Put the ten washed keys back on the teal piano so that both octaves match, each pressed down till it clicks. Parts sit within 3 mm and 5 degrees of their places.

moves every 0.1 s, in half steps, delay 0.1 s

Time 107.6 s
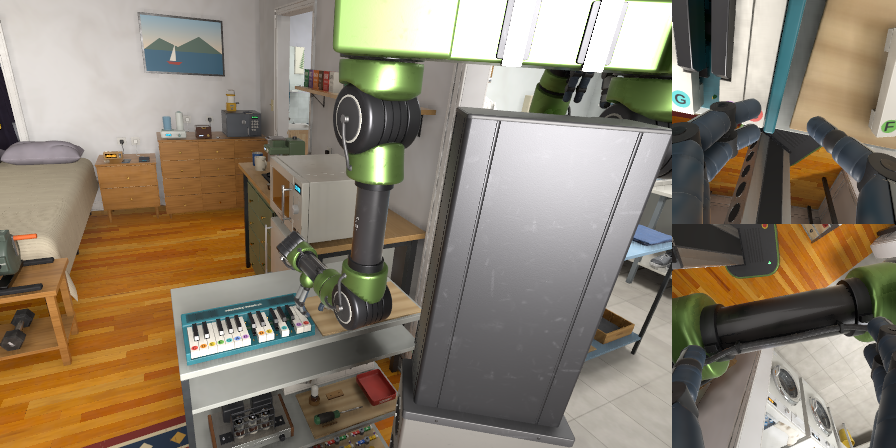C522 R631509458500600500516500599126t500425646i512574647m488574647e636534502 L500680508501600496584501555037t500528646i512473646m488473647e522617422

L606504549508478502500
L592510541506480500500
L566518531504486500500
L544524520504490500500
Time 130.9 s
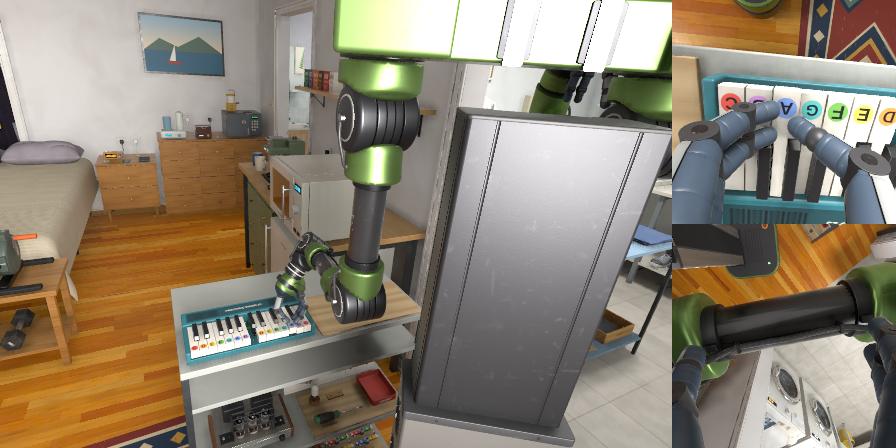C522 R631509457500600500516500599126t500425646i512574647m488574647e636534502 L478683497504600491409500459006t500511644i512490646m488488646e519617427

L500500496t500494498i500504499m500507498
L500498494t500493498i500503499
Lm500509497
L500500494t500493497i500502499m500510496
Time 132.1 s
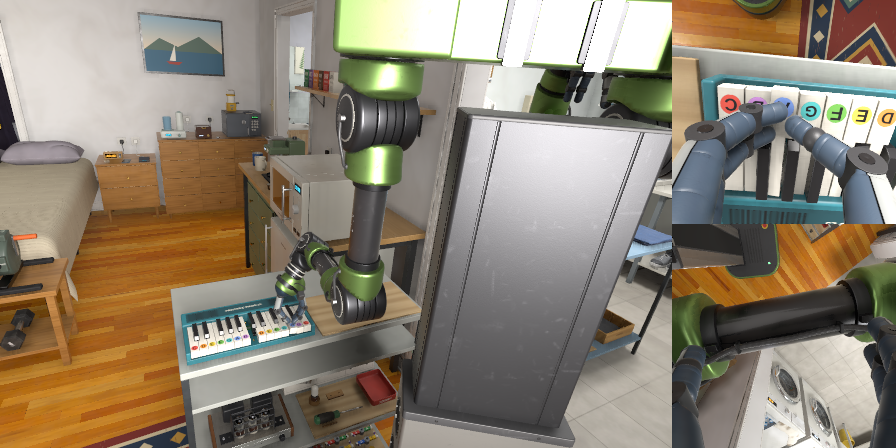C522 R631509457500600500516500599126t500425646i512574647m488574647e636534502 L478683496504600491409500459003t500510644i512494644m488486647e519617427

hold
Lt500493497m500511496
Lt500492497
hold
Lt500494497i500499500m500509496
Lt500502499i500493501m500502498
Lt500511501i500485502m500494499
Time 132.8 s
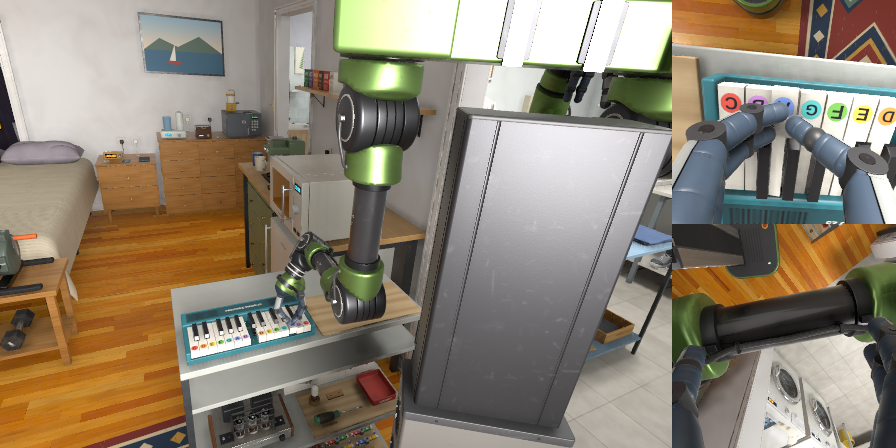C522 R631509457500600500516500599126t500425646i512574647m488574647e636534502 L478683497504600491409500459003t500510644i512494644m488487647e519617427

Lt500514502i500484503m500491500
Li500488502
hold
Lt500502500
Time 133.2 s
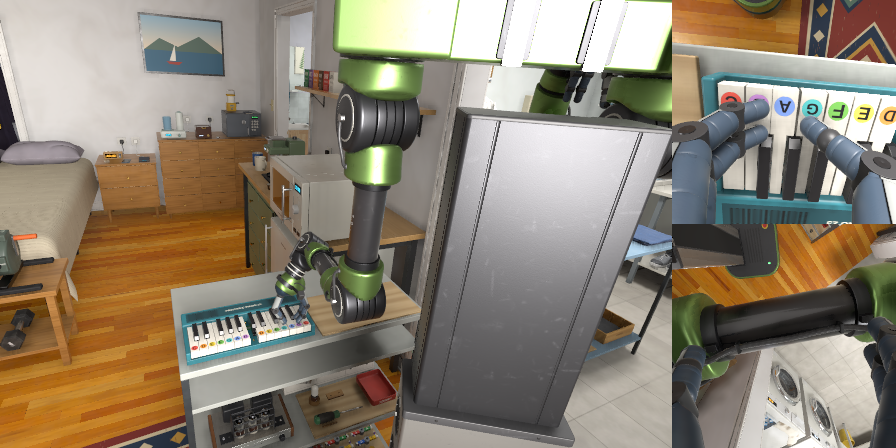C522 R631509458500600500516500599126t500425646i512574647m488574647e636534502 L478683497504600491409500459028t500523646i512478647m488479647e519617427

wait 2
L500496498
Lt500495500i500505500m500505500
L500494496
Lt500495500i500506500m500506500
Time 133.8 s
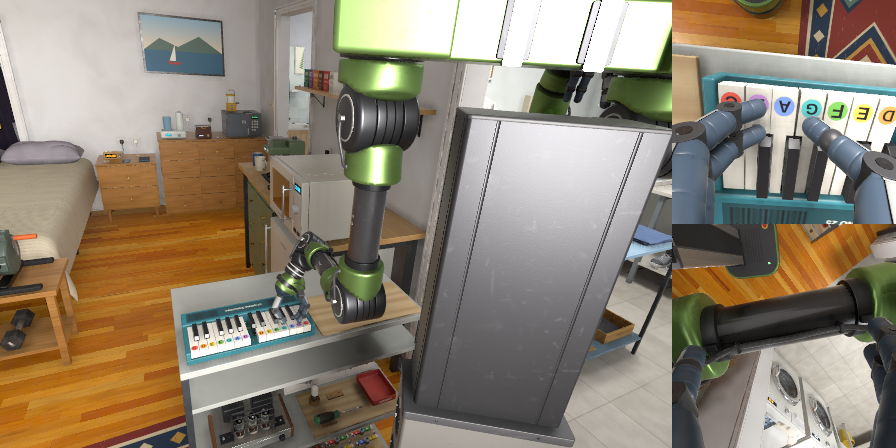C522 R631509458500600500516500599126t500425646i512574647m488574647e636534502 L478683497504600491409500459025t500522646i512479647m488480647e519617427

L500500496t500495500i500506500m500506500
L500504498t500495500i500506500m500506500
Lt500495500i500506500m500506500
Lt500495500i500505500
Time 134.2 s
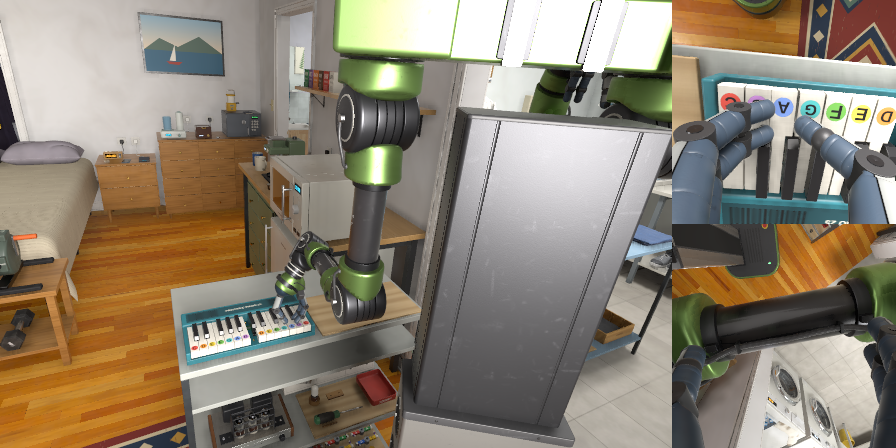C522 R631509457500600500516500599126t500425646i512574647m488574647e636534502 L478683496504600491409500459012t500516646i512486647m488487647e519617427

Lt500496499i500503499m500503499
Lt500498500i500502500m500501500
Lt500499500
hold
L502502498
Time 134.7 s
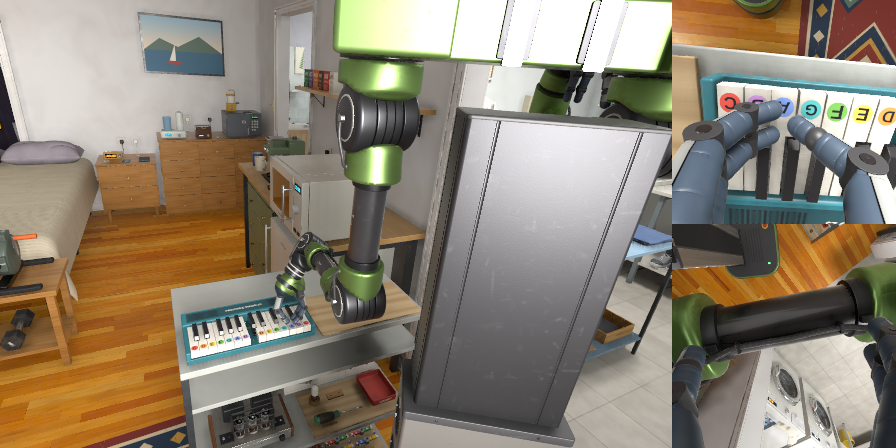C522 R631509457500600500516500599126t500425646i512574647m488574647e636534502 L478683497504600491409500459005t500511645i512490647m488490647e519617427

L502508498
L502514498
L500518498
L500522498
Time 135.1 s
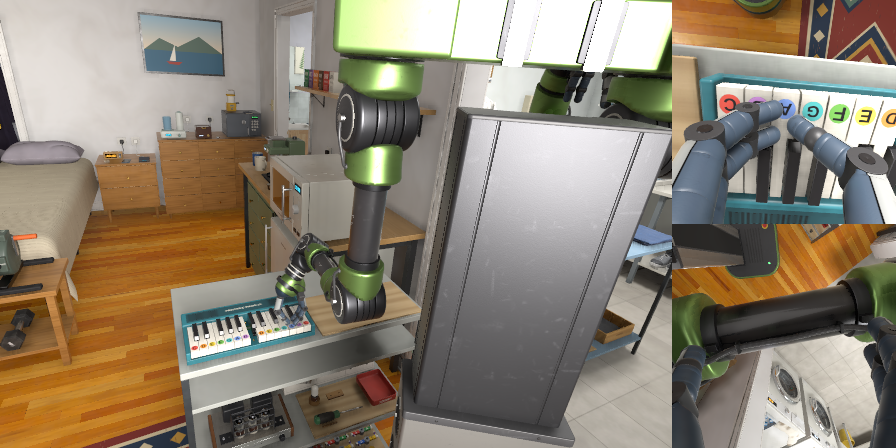C522 R631509457500600500516500599126t500425646i512574647m488574647e636534502 L478685497504600492409500459004t500511645i512490647m488491646e519617427

L498526498
L498526496
hold
Li500499500m500498503
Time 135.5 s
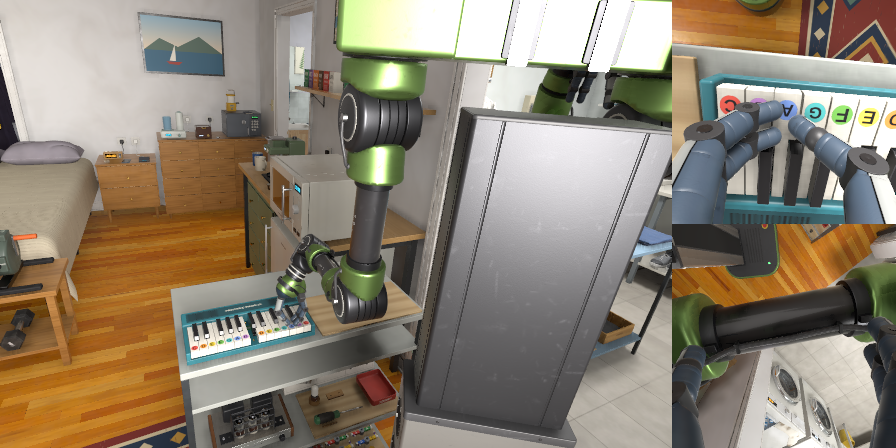C522 R632509457500600500516500599126t500425646i512574647m488574647e636535502 L478685497503600492409500459004t500512645i512490647m488491645e519617428

Lt500498500m500497503
Lt500497499i500502499m500498501
Lt500494498i500505499m500501501
L498516496t500492497i500506498m500503500
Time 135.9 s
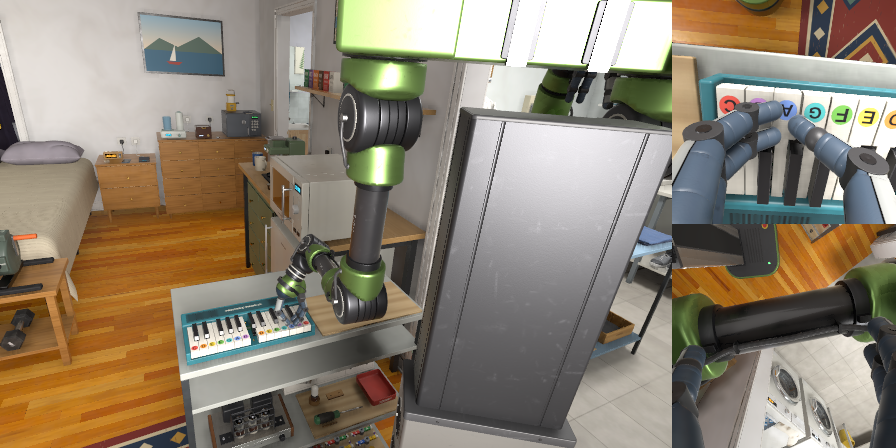C522 R632509457500600500516500599126t500425646i512574647m488574647e636535502 L478685497503600492409500459004t500511645i512491646m488491644e519617428

L498500498t500490496i500507497m500505499
L498490498
L498484498i500503499
L506476502t500494497i500499500m500500501
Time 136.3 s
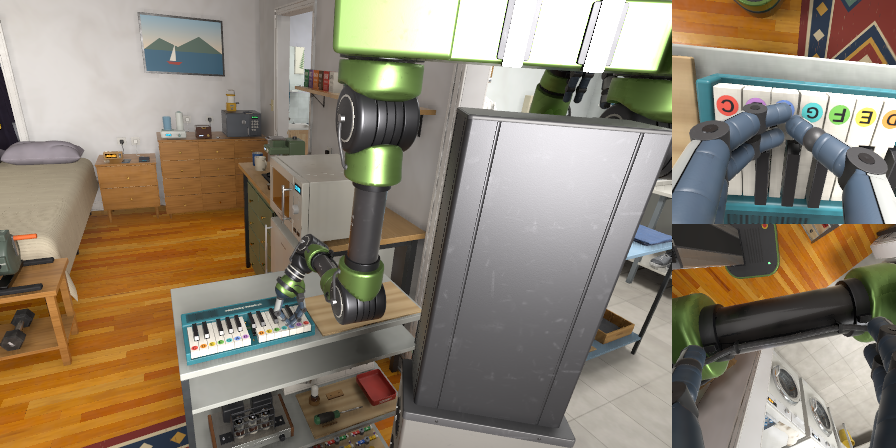C522 R631509458500600500516500599126t500425646i512574647m488574647e636534502 L477684497504600491409500459000t500506643i512497644m488495643e519617427

L518472504502500500500t500507501i500490502m500491502
L538474514t500519503i500481503m500482503
L562482529504502502500t500521502i500478502m500480502
L588490545504504502500t500516501i500484501
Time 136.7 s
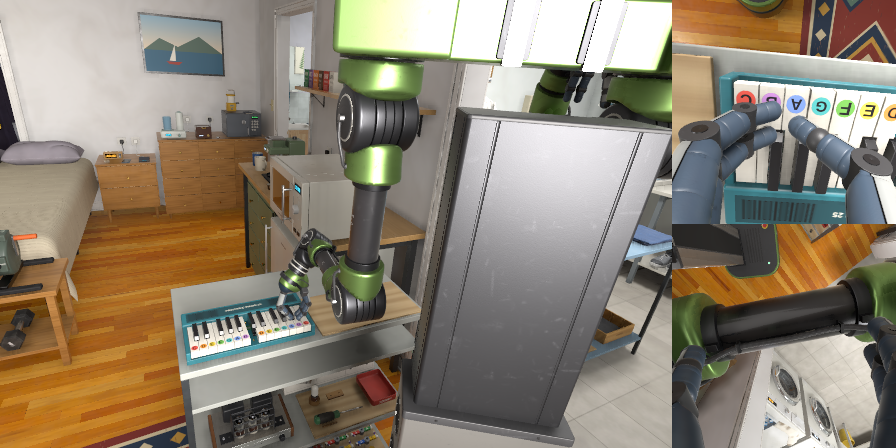C522 R631509457500600500516500599126t500425646i512574647m488574647e636534502 L483680499503600493409500460022t500520645i512482646m488481646e519617427

L609496559504506502500
L625498567506506500500
L633498571506504500500m500499500
L637500569508500500500
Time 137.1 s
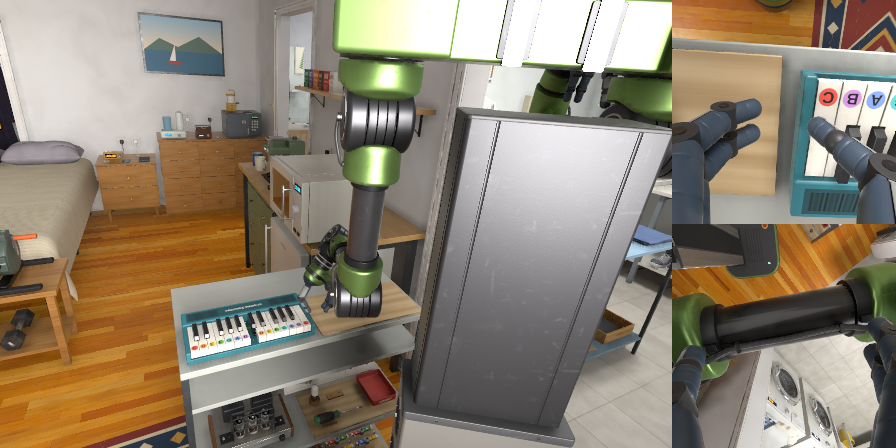C522 R631509458500600500516500599126t500425646i512574647m488574647e636534502 L503680510501600495407499463038t500528645i512474646m488473647e520616433

L637498571508498500500
L629500567508496500500
L615504559508496500500
L592512547504496500500
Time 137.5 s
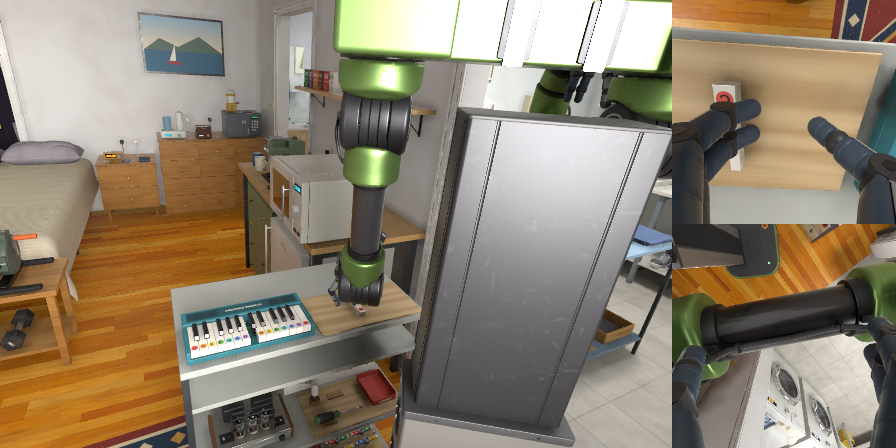C522 R631509457500600500516500599126t500425646i512574647m488574647e636534502 L526680522500600500408500461038t500528645i512473646m488473647e524615445

L564520533502496500500
L538522518
L516520508500498498500
L506512500
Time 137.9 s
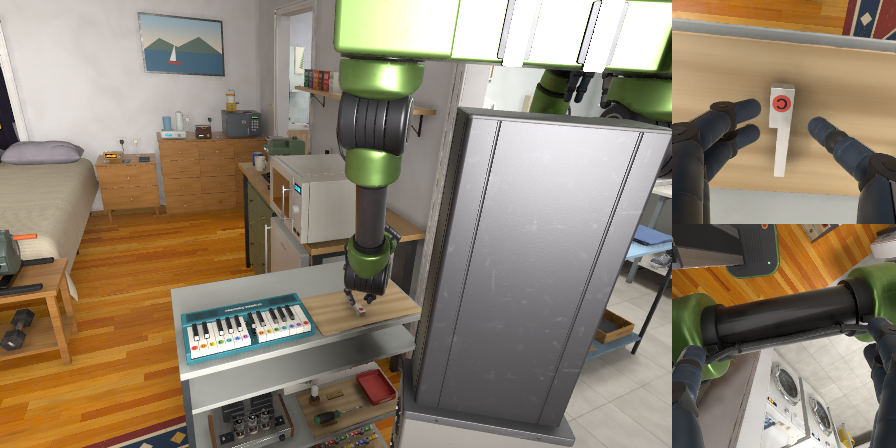C522 R631509458500600500516500599126t500425646i512574647m488574647e636534502 L535684526500600500409500459038t500528645i512473646m488473647e527613451

L500506498
hold
hold
hold
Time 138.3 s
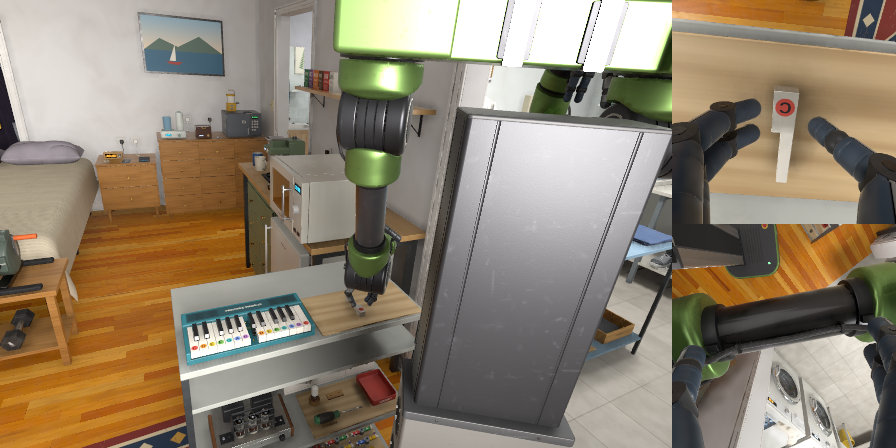C522 R631509457500600500516500599126t500425646i512574647m488574647e636534502 L535685526500600500409500459038t500528645i512473646m488473647e527613451

L500506500
L498514500498500500500
L498522500
L498526500t500497500i500504500m500504500
L498524498t500496500
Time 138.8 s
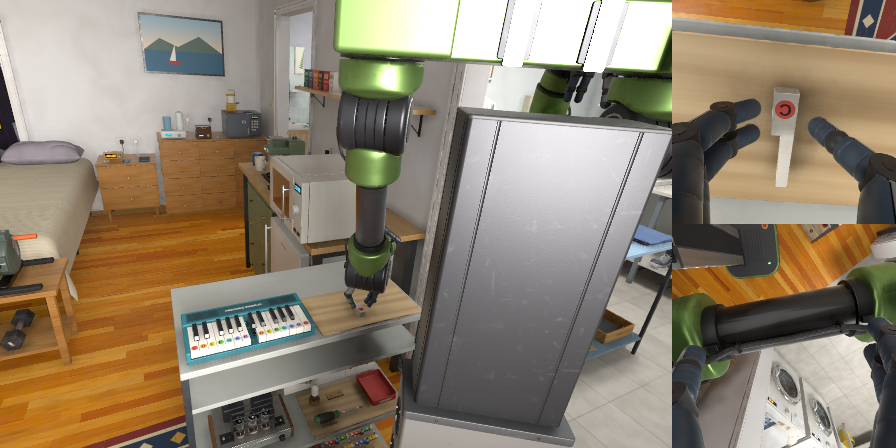C522 R631509457500600500516500599126t500425646i512574647m488574647e636534502 L534687527500600499409500459038t500528645i512474646m488473647e527613453

L500518498t500496500m500504500
L500510498
hold
Lt500496499i500503499m500503499
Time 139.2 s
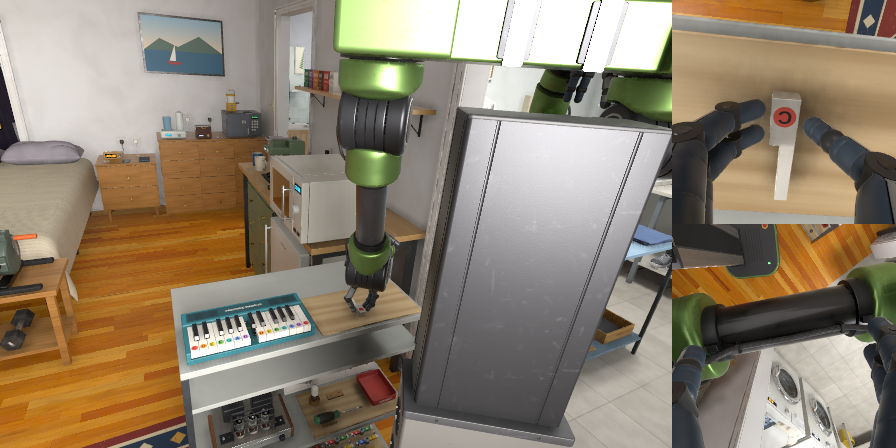C522 R631509457500600500516500599126t500425646i512574647m488574647e636534502 L534691527500600499409500459030t500524645i512477646m488477646e527612454

Lt500498500i500503500m500503500
Lt500496500i500504500m500504500
Lt500497501i500503501m500504501
Lt500496500i500504500m500504500
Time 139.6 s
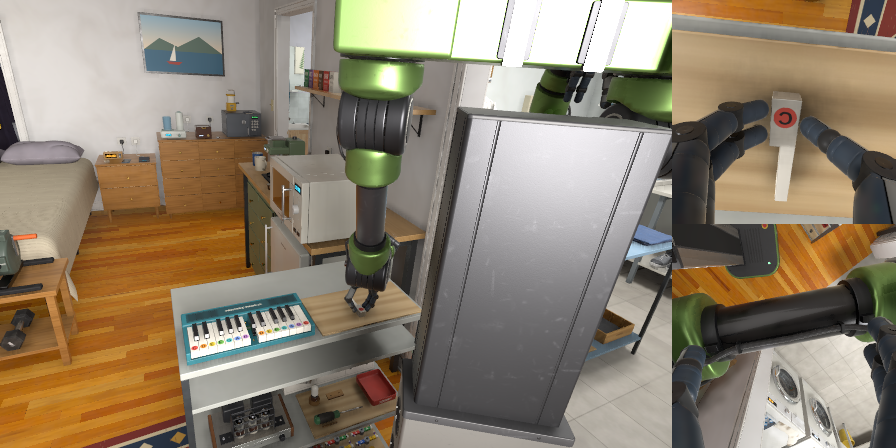C522 R631509457500600500516500599126t500425646i512574647m488574647e636534502 L534691527500600499409500459024t500521645i512480646m488480646e527612454

Lt500500501i500501500m500501500
Lt500495498i500504498m500504498
Lt500491496i500507497m500507497
Lt500487495i500509497m500509497
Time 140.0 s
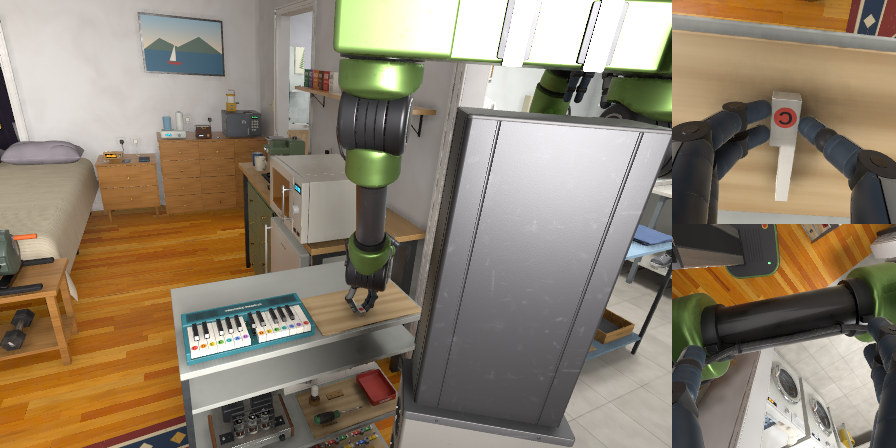C522 R631509457500600500516500599126t500425646i512574647m488574647e636534502 L534691527500600499409500459020t500519645i512483646m488483646e527612454

Lt500489496i500508498
Lm500509497
Li500509497
hold
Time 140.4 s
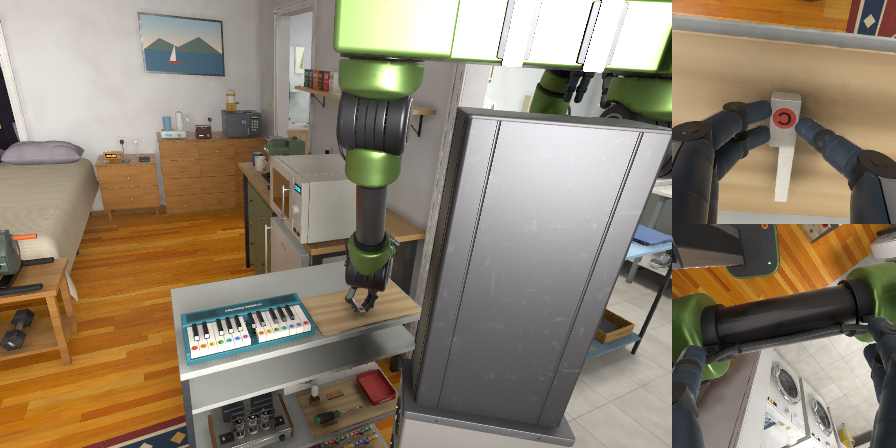C522 R631509457500600500516500599126t500425646i512574647m488574647e636534502 L534691527500600499409500459018t500518644i512483646m488483646e527612454

hold
L500486498
L500472498
L500450498
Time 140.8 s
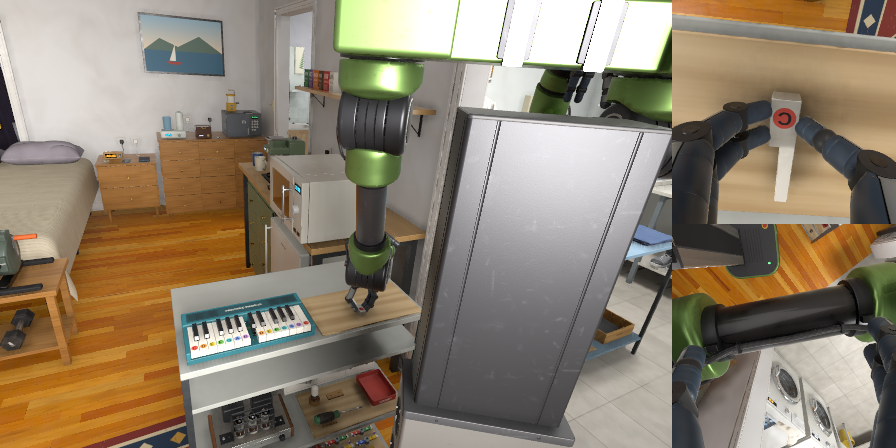C522 R631509457500600500516500599126t500425646i512574647m488574647e636534502 L534690527500600499409500459018t500518644i512483646m488483646e527613453

L498434496502500500500
L490428492510500500500
L476434484518502498500
L452456472
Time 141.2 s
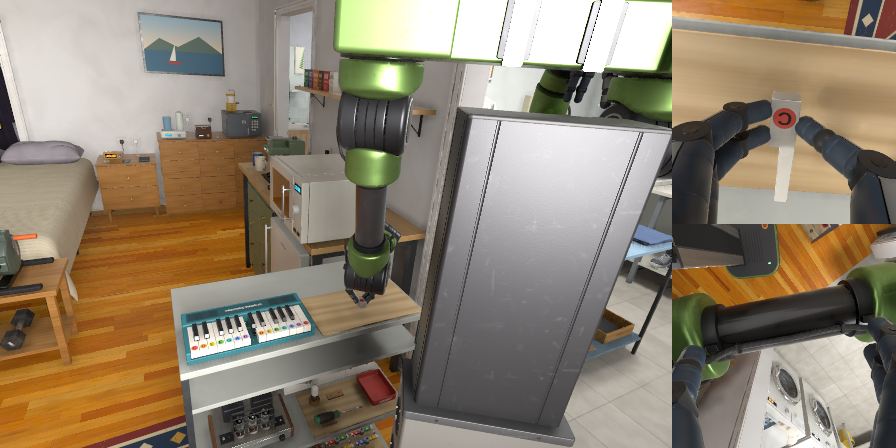C522 R631509458500600500516500599126t500425646i512574647m488574647e636534502 L533678526501600504409502459018t500518644i512483646m488483646e525614447

L428476459506506500500
L402492447496506502500
L387498439492506502500
L375500433492504502500
